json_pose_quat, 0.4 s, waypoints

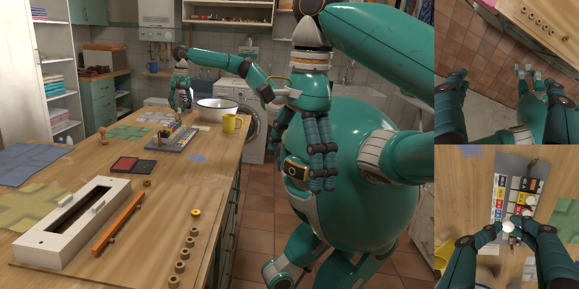R 390 -582 160, 3 0 -100, 96 -29 3, 11, tips 0 -15 145, 12 13 146, -12 14 147. L 369 295 292, 0 0 -100, 0 -100 0, 126, tips 0 75 145, 12 -74 147, -12 -74 147. Base. Camera 634 664 485, -30 -88 -36, -95 31 5
{"right": {"position": [0.390, -0.582, 0.160], "rotation": [0.009, 0.802, 0.598, 0.010], "gripper": 0.011, "thumb": [0.000, -0.015, 0.145], "index": [0.012, 0.013, 0.146], "middle": [-0.012, 0.014, 0.147]}, "left": {"position": [0.369, 0.295, 0.292], "rotation": [0.001, 1.000, 0.001, 0.002], "gripper": 0.126, "thumb": [0.000, 0.075, 0.145], "index": [0.012, -0.074, 0.147], "middle": [-0.012, -0.074, 0.147]}, "base": [0.000, 0.000, 0.000]}

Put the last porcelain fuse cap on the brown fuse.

{"right": {"position": [0.386, -0.680, 0.145], "rotation": [0.015, 0.858, 0.513, 0.009], "gripper": 0.000, "thumb": [0.000, 0.007, 0.134], "index": [0.012, -0.003, 0.139], "middle": [-0.012, -0.004, 0.139]}}
